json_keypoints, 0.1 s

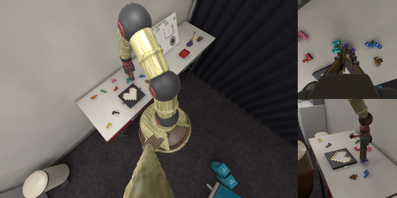R 537 -107 50, 0 0 -100, -39 -92 0, 9. Camera 19 151 889, 26 -25 -93, -69 -73 0
{"arm": {"points": [537.2, -107.0, 169.6, 543.1, -93.8, 49.6, 531.7, -120.5, 49.6]}}

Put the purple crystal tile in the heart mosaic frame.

{"arm": {"points": [536.8, -106.7, 177.4, 540.5, -97.5, 57.4, 532.6, -115.9, 57.4]}}
